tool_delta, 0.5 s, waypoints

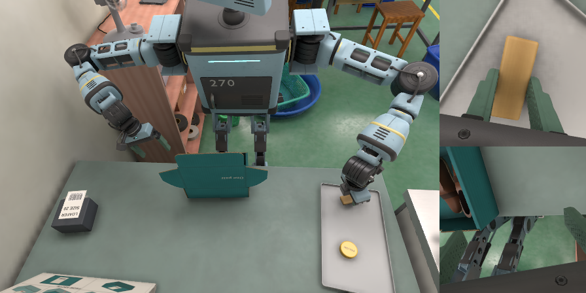R -325 773 591, 34 94 -8, -94 35 4, 110. L 408 907 425, 22 97 3, 16 -1 -99, 32. Base. Camera 1280, -7 79 61, 100 9 0

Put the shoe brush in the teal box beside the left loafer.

R499499499500500500500 L476474443494500526468 B500500500
